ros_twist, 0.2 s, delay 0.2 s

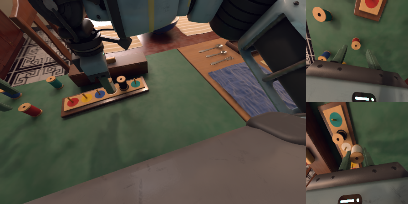R 490 52 885, 0 1 -100, -100 -8 0, 33. L 528 351 881, 0 0 -100, -100 -8 1, 57. Base. Camera 227 -20 1138, 52 -16 -84, -30 -96 0

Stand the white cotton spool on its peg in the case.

right_twist: {linear: {x: 0.001, y: 0.003, z: 0.002}, angular: {x: 0.00, y: 0.00, z: 0.00}}
right_gripper: {position: 0.023}
left_twist: {linear: {x: 0.003, y: 0.006, z: -0.001}, angular: {x: 0.00, y: 0.00, z: 0.00}}
left_gripper: {position: 0.057}
cmd_vel: {linear: {x: 0.000, y: 0.000}, angular: {z: 0.00}}
